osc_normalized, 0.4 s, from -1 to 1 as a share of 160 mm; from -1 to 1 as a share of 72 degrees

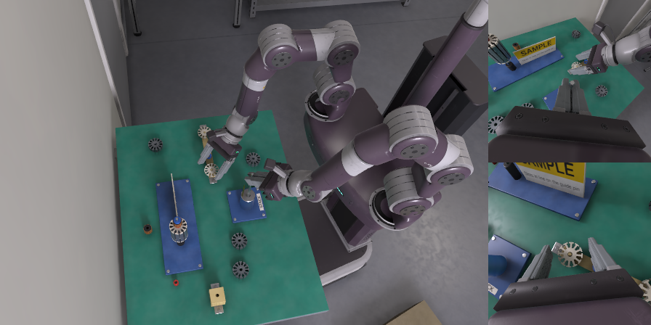R 442 -196 31, 59 23 -77, 37 -93 0, 70. L 378 -44 183, 43 -63 -65, -82 -57 0, 7. Base. Camera 696 417 1225, -26 -43 -86, -91 40 8

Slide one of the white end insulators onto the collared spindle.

[0.000, -0.001, -0.007, 0.000, 0.000, 0.000, 0.36, 0.004, 0.000, -0.098, 0.000, 0.000, 0.000, 1.00, 0.000, 0.000, 0.000]
